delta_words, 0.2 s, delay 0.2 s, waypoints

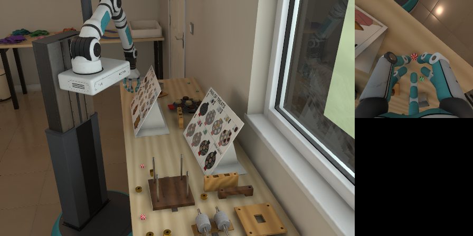R -301 855 2086, 0 100 0, 15 0 99, 35, tips 0 -25 146, 24 -8 146, 15 21 146, -15 20 146, -24 -8 146. Base. Camera 1773, 0 46 89, 100 0 0

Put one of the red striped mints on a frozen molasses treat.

R down 40 tipaway 0 close 11t500506499i493503497m496494497r505493497l508503497 B499500500
